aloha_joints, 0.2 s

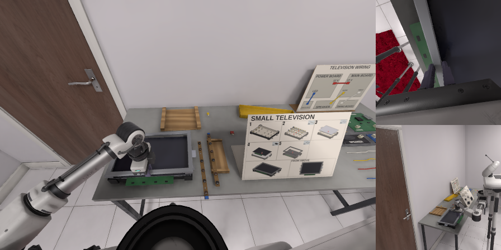R joints -83 84 90 137 -90 -94 -132, 547 72 76, -5 -3 -100, 97 -22 -5, 19. Torso joints 632. Base. Camera 248 -20 625, 68 -18 -72, -25 -97 0
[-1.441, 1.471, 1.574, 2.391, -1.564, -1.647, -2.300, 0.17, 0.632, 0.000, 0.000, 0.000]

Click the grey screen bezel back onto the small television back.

[-1.427, 1.475, 1.583, 2.401, -1.548, -1.649, -2.315, 0.00, 0.632, 0.000, 0.000, 0.000]
